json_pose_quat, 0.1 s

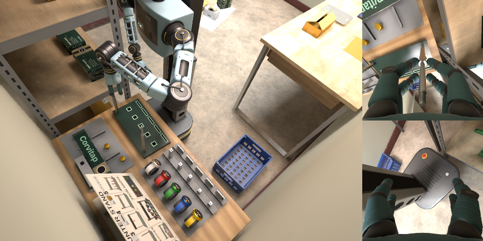R 63 -168 591, 6 61 -79, 63 -64 -45, 112, tips 19 -66 131, 19 66 131, -19 66 131, -19 -66 131. L 392 193 1049, 0 0 -100, -33 -94 0, 14, tips 19 15 131, 19 -15 131, -19 -15 131, -19 15 131. Base. Camera 589 856 1880, -36 -39 -85, -82 57 9
{"right": {"position": [0.063, -0.168, 0.591], "rotation": [0.296, -0.895, -0.306, -0.132], "gripper": 0.112, "thumb": [0.019, -0.066, 0.131], "index": [0.019, 0.066, 0.131], "middle": [-0.019, 0.066, 0.131], "ring": [-0.019, -0.066, 0.131]}, "left": {"position": [0.392, 0.193, 1.049], "rotation": [0.000, -0.986, 0.168, -0.001], "gripper": 0.014, "thumb": [0.019, 0.015, 0.131], "index": [0.019, -0.015, 0.131], "middle": [-0.019, -0.015, 0.131], "ring": [-0.019, 0.015, 0.131]}, "base": [0.000, 0.000, 0.000]}

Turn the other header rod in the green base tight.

{"right": {"rotation": [0.295, -0.896, -0.306, -0.132]}, "left": {"position": [0.391, 0.193, 1.048], "rotation": [0.000, -0.989, 0.150, -0.001], "gripper": 0.008, "thumb": [0.019, 0.014, 0.131], "index": [0.019, -0.011, 0.130], "middle": [-0.019, -0.012, 0.130], "ring": [-0.019, 0.012, 0.130]}}
